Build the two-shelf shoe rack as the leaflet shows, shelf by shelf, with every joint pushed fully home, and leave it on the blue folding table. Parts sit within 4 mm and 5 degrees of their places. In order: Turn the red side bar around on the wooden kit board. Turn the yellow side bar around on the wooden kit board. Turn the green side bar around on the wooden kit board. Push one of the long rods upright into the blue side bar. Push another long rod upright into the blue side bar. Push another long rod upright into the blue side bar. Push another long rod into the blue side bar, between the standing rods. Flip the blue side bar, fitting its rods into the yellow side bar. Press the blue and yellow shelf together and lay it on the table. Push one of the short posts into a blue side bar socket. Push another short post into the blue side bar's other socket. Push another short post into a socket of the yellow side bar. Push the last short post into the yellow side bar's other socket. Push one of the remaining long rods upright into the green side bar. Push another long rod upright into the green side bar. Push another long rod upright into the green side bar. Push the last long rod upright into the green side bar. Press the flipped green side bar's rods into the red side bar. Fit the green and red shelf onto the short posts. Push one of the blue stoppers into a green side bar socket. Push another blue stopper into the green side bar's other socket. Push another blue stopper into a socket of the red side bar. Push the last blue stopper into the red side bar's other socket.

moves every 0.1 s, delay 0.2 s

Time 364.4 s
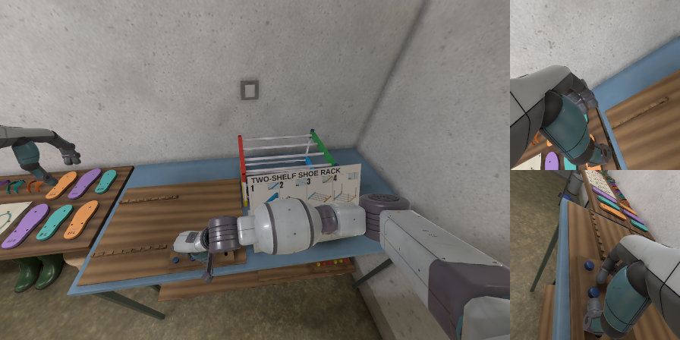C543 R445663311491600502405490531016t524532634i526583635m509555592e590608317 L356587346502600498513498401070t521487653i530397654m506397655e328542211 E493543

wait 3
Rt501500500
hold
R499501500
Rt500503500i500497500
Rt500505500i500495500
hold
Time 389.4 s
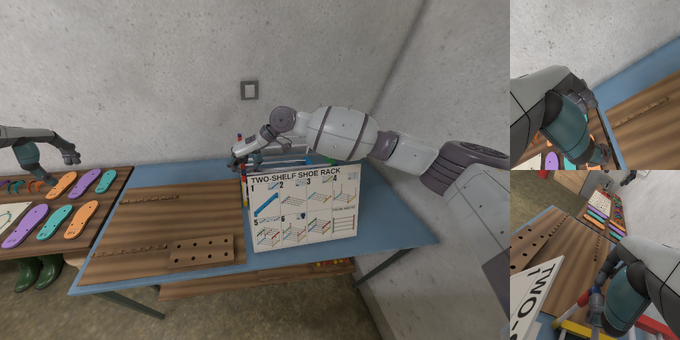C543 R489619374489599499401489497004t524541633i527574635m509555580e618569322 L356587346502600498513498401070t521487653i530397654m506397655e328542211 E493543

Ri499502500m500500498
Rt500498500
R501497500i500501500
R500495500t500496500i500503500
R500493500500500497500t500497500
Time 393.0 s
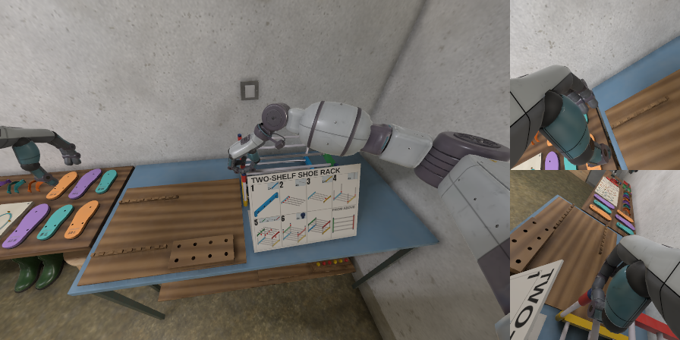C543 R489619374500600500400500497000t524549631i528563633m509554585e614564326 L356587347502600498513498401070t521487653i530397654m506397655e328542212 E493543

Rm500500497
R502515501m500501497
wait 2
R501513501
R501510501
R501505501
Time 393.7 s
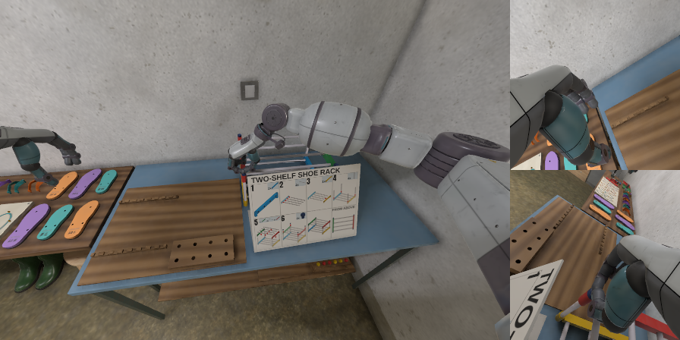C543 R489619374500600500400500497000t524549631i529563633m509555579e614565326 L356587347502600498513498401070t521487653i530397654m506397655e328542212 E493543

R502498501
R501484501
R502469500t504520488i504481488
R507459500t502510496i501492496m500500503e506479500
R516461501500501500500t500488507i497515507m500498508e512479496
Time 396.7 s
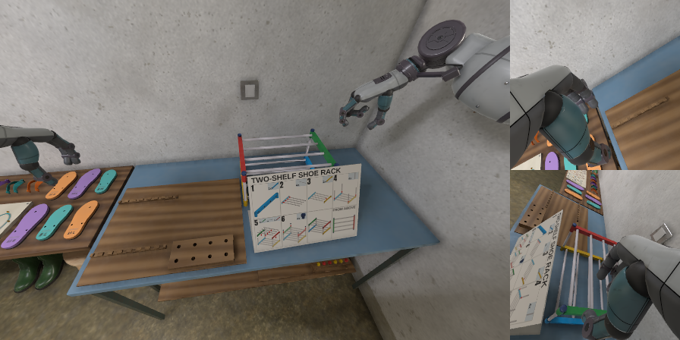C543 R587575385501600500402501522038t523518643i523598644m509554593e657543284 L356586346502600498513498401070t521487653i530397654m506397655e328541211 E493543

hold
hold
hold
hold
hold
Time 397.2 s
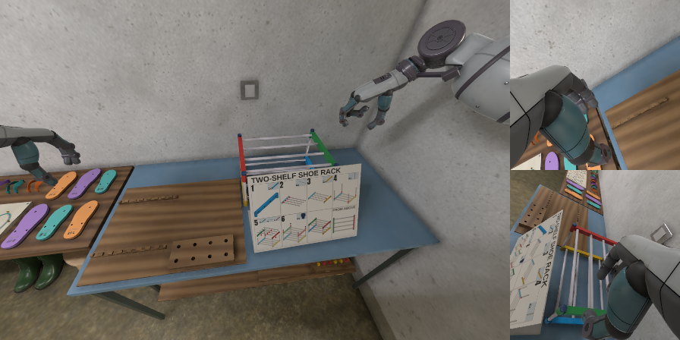C543 R587575385501600500402501522038t523518643i523598644m509554593e657543284 L356586346502600498513498401070t521487653i530397654m506397655e328541211 E493543

done
